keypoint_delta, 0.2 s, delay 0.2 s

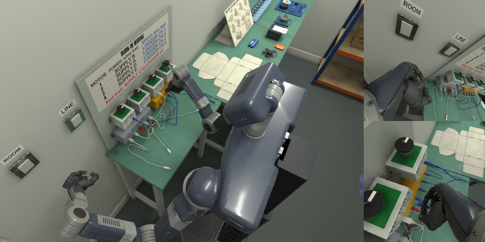R -58 1018 948, -58 81 -12, 48 45 75, 0, tips 18 35 106, 19 55 108, 7 45 63, -10 43 56, -22 42 51. L -325 845 366, 37 48 79, 93 -26 -28, 11, tips 17 -28 106, 17 -66 108, 7 -43 74, -10 -40 66, -21 -39 60. Base. Camera 1216, 2 81 59, 100 -2 0

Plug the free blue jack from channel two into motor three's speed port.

R489500507504500493509504500t501506497i501494496m500499501r500500500l501499501 L500500500504499499495501501t500500500i500500500m500500500r500500500l500500500
